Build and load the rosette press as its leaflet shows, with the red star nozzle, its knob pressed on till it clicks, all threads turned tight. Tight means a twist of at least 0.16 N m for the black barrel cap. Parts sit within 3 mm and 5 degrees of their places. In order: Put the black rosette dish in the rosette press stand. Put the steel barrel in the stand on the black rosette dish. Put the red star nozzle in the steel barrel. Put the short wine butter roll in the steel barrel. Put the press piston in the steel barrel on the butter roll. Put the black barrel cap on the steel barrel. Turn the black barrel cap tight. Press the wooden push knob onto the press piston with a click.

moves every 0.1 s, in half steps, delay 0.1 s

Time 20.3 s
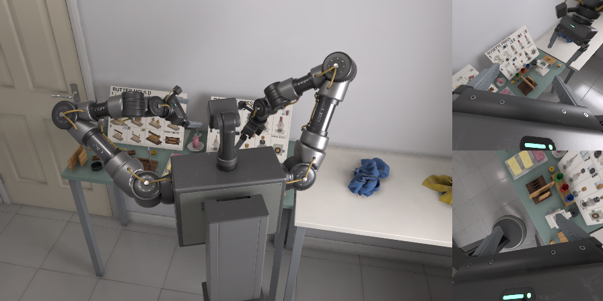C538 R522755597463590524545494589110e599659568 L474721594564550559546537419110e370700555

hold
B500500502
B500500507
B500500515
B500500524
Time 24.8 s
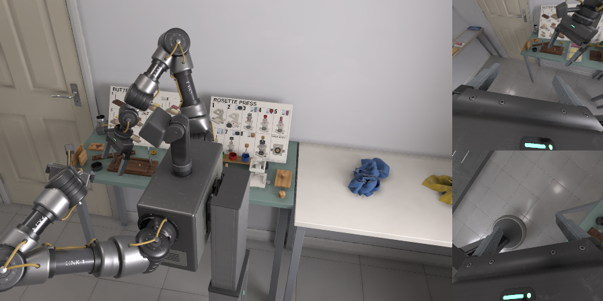C538 R396755556463590477438494578110e457655608 L377721511474550583593537507110e374700398

Re505492489 B560496422
B558496424
B555496428
B550497435
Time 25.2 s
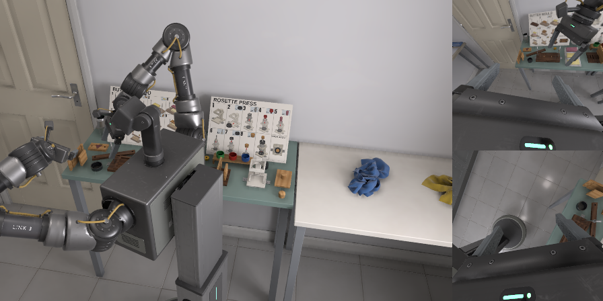C538 R386756587458590487460494591110e459654620 L357721548495550587592537484110e321700443

Re499506511 B545497443
Re498510517 B536498454
Re498512521 B528498464
R503498495e496512521 B518499478
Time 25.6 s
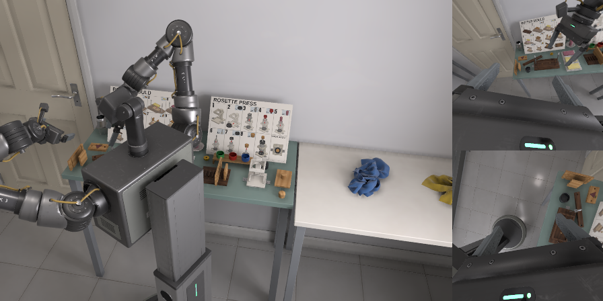C538 R384756605457590493474495596110e462655629 L350721571508550586588537471110e299700472

Re496512521 L504496491 B508499491
Re496520531
hold
hold
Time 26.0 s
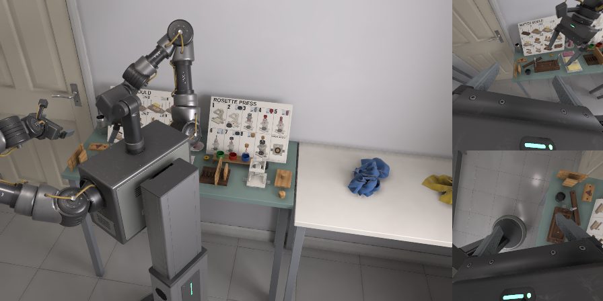C538 R384755606457590494475494597110e461659635 L349721572509550586588537470110e297700475

hold
hold
hold
hold
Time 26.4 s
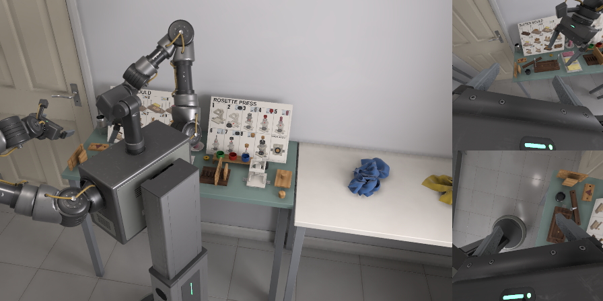C538 R384756607457590494475495597110e461659635 L349721573509550586588537469110e297700475

hold
R494506508501504503462e489512517
R480516521501508503500e476526535
R462532541499516506500e454548560
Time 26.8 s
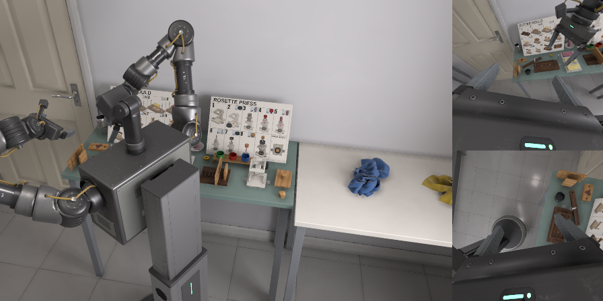C538 R383756607456590495477494597099e461659636 L350721572509550586588537469110e297700475

R445544560500524509500e438564570
R435556572501530512500e430566564
R430560577503530513500e429562547
R430560577504532513500e430568546
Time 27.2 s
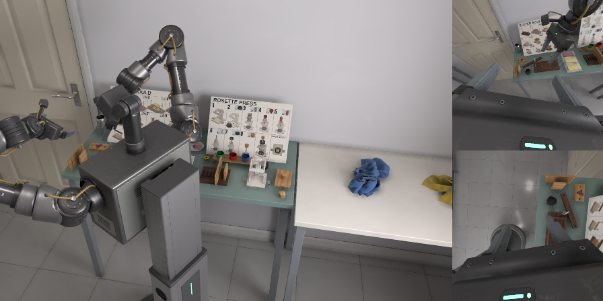C538 R373765618451587502492493599072e450670648 L349721573509550586588537469110e297700475

R429562574504532513500e428572540
R430566568504534515500e426570532
R433568563502534514500e426576528
R437572555504536515500e420578518
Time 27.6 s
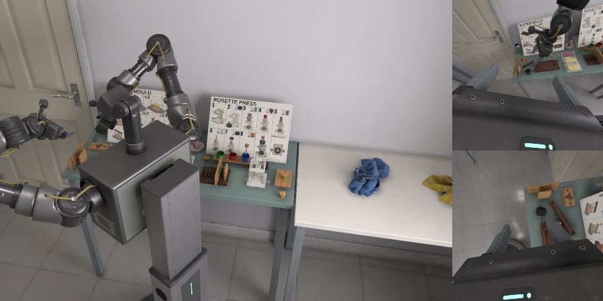C538 R358778633445582516517492598072e433686656 L349721573509550586588537469110e297700475

R438574547504538515500e415572504
R442576540504538515500
R445576535503538517500e414582493
R454578529504536515500e421588492
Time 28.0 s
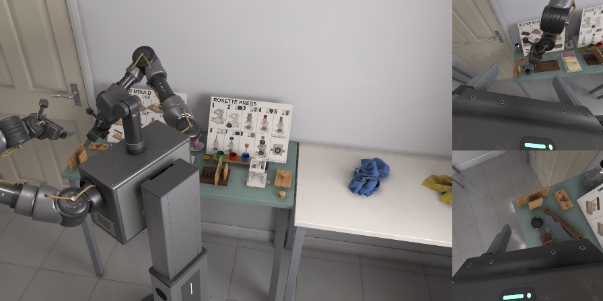C538 R346793641444576531541493591072e417701656 L349721572509550586588537469110e297700475

R467582526504536515500
R487584521504536515500e431590481
R505584512504536515500e438594480
R517582506504534515500e442588473
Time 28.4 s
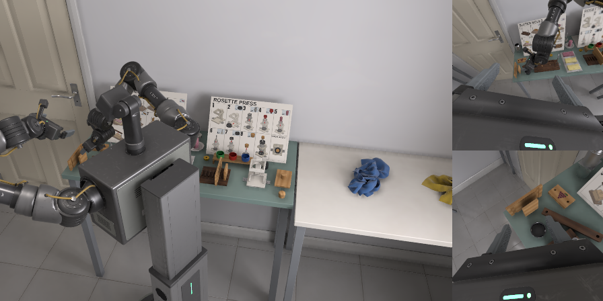C538 R342807645446571544560496580072e407713654 L349721573509550586588537469110e297700475

R519578503503528513500
R514564503503518508500
R506546501
R504526502
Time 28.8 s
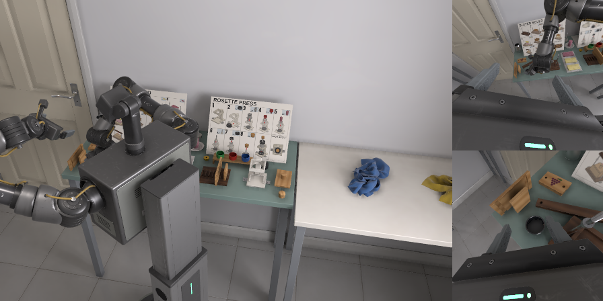C538 R345822646449567554572500569072e397731649 L349721572509550586588537469110e297700475

hold
hold
hold
hold
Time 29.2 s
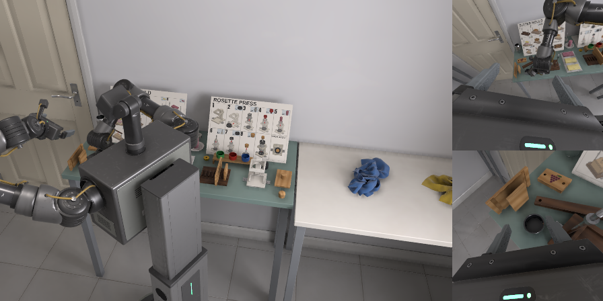C538 R346823646449567554572500569072e397732649 L349721572509550586588537469110e297700475

hold
R497508505500498500500
R494518513500494500500e525524526
R490536524497490501500e554546554
R487548534497488501500e572562565
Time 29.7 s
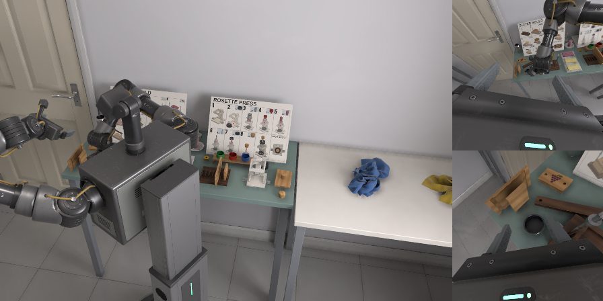C538 R345825647447567553571500571072e401736654 L349721572509550586588537469110e297700475

R490552533499490502500e561558548
R496550521502492501500e541552530
R497540505e523542516
R498530499e517534511
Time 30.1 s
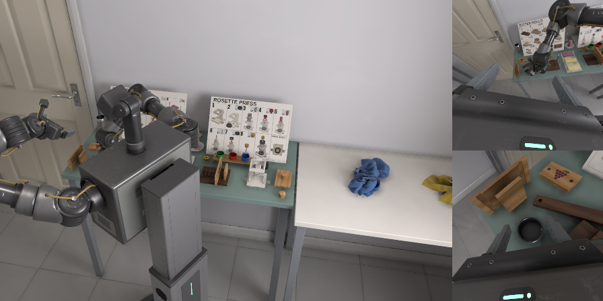C538 R343835653445567549566500575072e410746660 L350721573509550586588537469110e297700475

hold
hold
hold
hold
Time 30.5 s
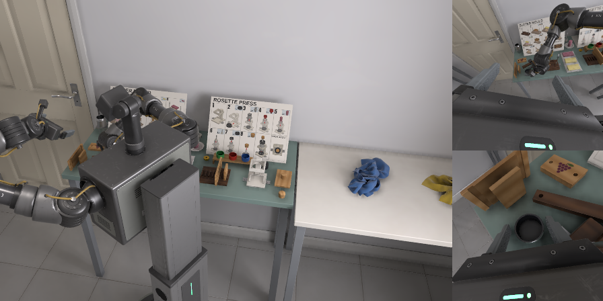C538 R343838653444567549566500575072e411749661 L349721572509550586588537469110e297700475

hold
hold
R500502500500500500460
R500502500500500500460
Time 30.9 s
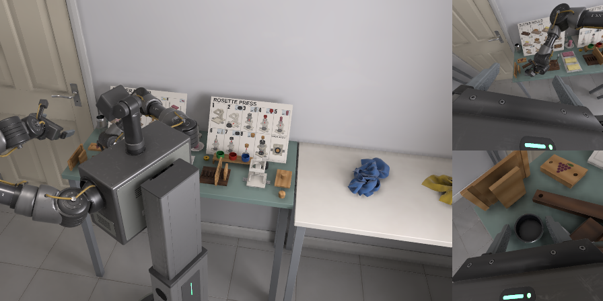C538 R343838653444567549566500575072e411749661 L349721572509550586588537469110e297700475

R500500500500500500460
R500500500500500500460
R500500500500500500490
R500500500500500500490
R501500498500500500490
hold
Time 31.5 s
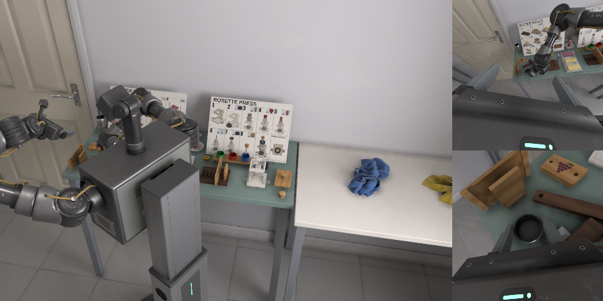C538 R343838653444567549566500575057e411749661 L349721572509550586588537469110e297700475

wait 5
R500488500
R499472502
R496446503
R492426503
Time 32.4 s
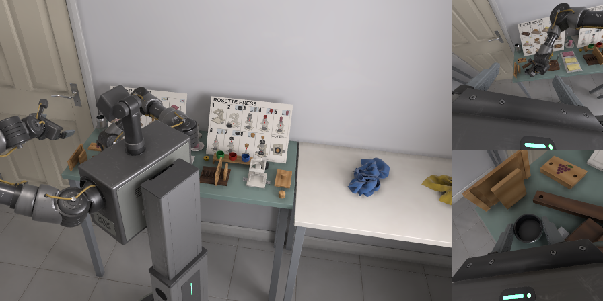C538 R343836653444567549566500575057e411748661 L349721573509550586588537469110e297700475

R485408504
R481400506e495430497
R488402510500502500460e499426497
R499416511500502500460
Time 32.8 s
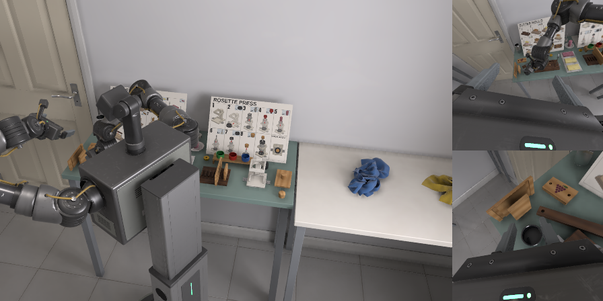C538 R340818653444567549566500575047e411734662 L349721572509550586588537469110e297700475

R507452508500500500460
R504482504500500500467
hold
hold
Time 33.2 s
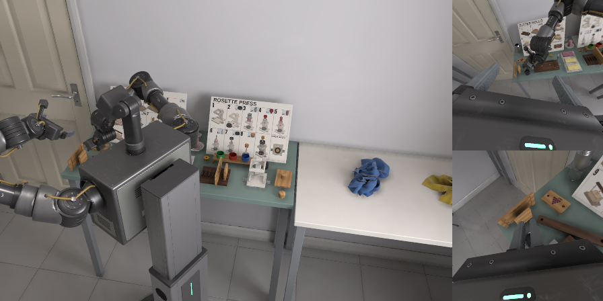C538 R341809655444567549566501575000e413730662 L350721572509550586588537469110e297700475

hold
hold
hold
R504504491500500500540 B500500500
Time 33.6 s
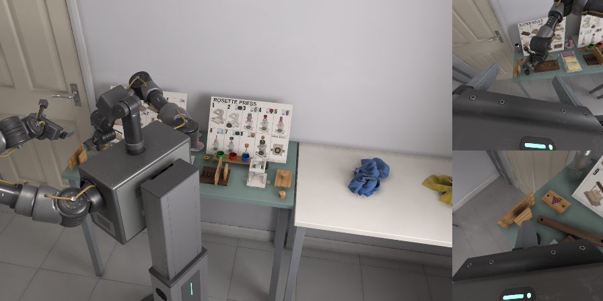C538 R340809655444567549566500575000e413730662 L349721572509550586588537469110e297700475

R510510480500500500540
R521522468500498500540
R527532464500498500540
R529544470500498500540
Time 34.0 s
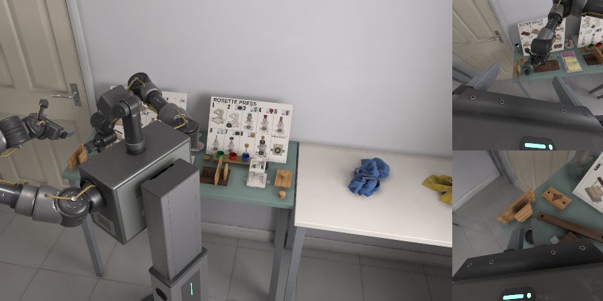C538 R343812650444567549566500575032e410732661 L349721572509550586588537469110e297700475

R521550479500498500533
R514548489
R506536496
hold
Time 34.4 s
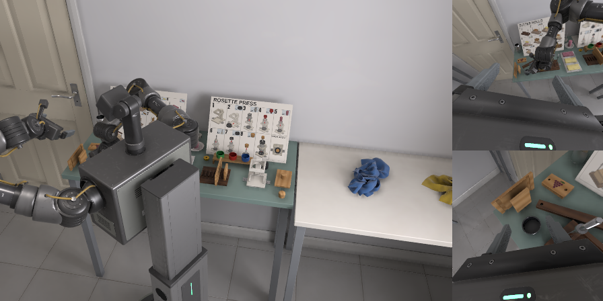C538 R347821647443567548565500576072e409739660 L349721573509550586588537469110e297700475

R500506500
R500500500
hold
hold
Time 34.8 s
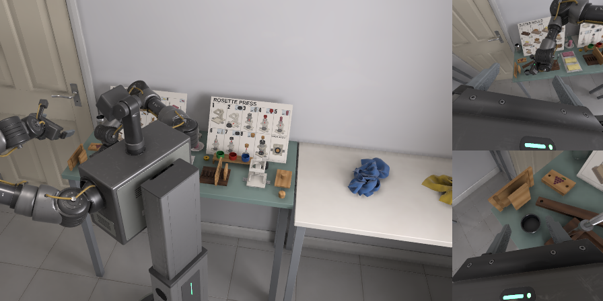C538 R347822647443567548565500576072e410740660 L349721572509550586588537469110e297700475

R495508506
R487518512
R479536521e505516503
R473548527500502500500e503524504
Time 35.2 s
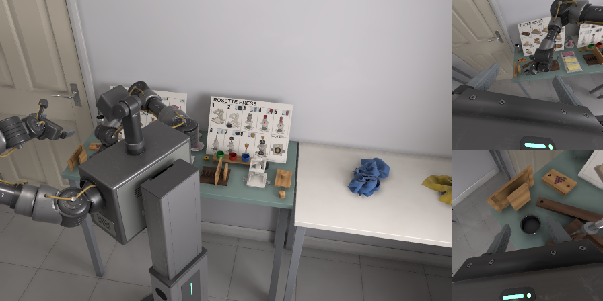C538 R345826649443567548565500576072e410742661 L349721572509550586588537469110e297700475

R477554524
R484550514
R496542504
R498530499500498500500
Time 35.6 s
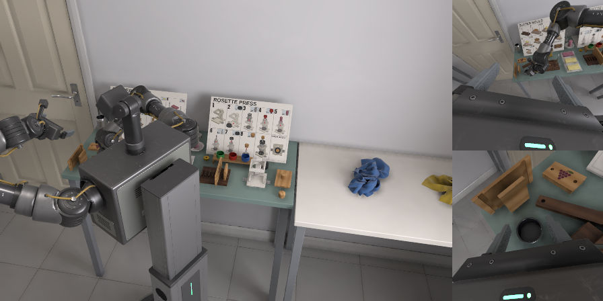C538 R341835652444567549566500575072e410747660 L349721573509550586588537469110e297700475

R501516498
hold
hold
R502500501
hold
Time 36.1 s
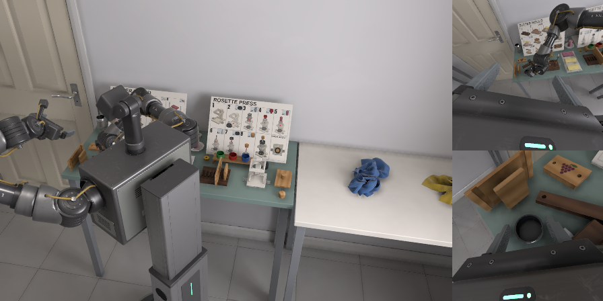C538 R341838652444567548565500576072e411749660 L349721572509550586588537469110e297700475

hold
R500500500500500500460
R500500500500500500460
R500500500500500500460
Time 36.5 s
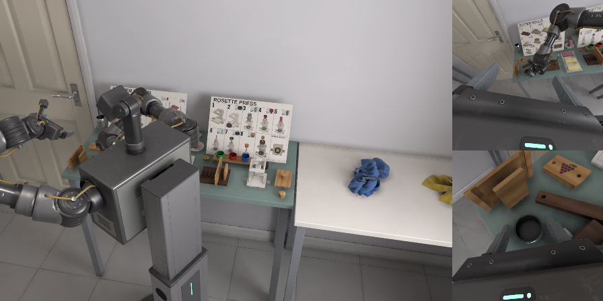C538 R341838652444567548565500576070e411749661 L349721572509550586588537469110e297700475

R500500500500500500460
R500500500500500500490
R500500500500500500490
R500500500500500500490
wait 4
R500488500
R500474500
R498448499
